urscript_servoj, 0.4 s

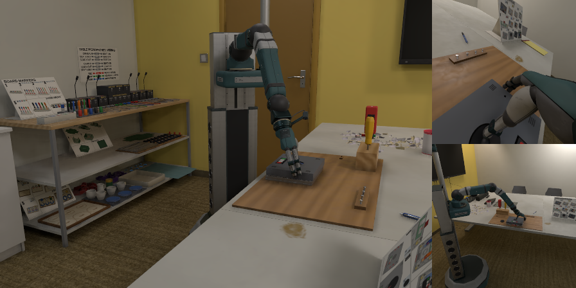R joints 4 76 66 1 29, 769 -14 58, 8 29 -95, 89 -45 -6, 93, tips 15 -7 124, 23 101 125, 6 101 125. Torso joints 737. Base. Camera 1866 -551 416, -95 22 -22, 23 97 -1
servoj([0.0619, 1.3275, 1.1516, 0.0197, 0.5094])
rq_move(7)
set_thumb([0.015, -0.007, 0.124])
set_index([0.023, 0.101, 0.125])
set_middle([0.006, 0.101, 0.125])
set_torso([0.737])
set_base([0.000, 0.000, 0.0000])

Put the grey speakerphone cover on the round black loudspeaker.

servoj([0.0625, 1.2831, 1.1883, 0.0280, 0.5089])
rq_move(10)
set_thumb([0.015, -0.006, 0.124])
set_index([0.023, 0.100, 0.125])
set_base([0.000, 0.000, 0.0001])
